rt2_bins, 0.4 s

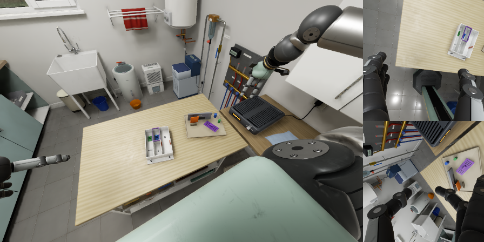R 452 -604 450, 52 -32 -79, -56 57 -60, 43, tips 0 -31 145, 23 97 134, 0 29 147, -23 97 134. L 416 273 426, 37 -12 -92, -1 -99 12, 126, tips 0 76 145, 23 -74 147, 0 -74 147, -23 -74 147. Base. Head -28 50. Camera 120 -37 783, 56 -30 -77, -47 -88 0

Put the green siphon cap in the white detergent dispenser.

0 134 113 62 236 148 18 167 128 128 128 128 128 128 128 128 128 128 128 128 128 128 128 128 128 128 0 128 128 128 128 128 128 128 128 128 128 128 128 128 128 128 128 128
